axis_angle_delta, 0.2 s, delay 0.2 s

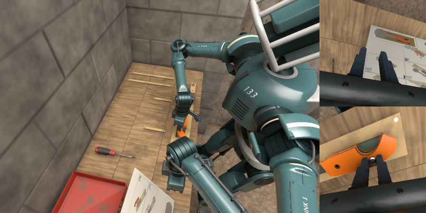R 304 -82 62, -1 0 -100, 31 95 0, 16. L 350 270 240, 1 0 -100, 15 99 0, 26. Base. Camera 399 502 878, 1 -66 -75, -100 -3 1

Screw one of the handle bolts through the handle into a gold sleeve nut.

right position: -0.1 0.1 0.0; rotation: 0.00 0.01 -1.00 56.6; gripper: 1.0
left position: 0.0 0.0 0.0
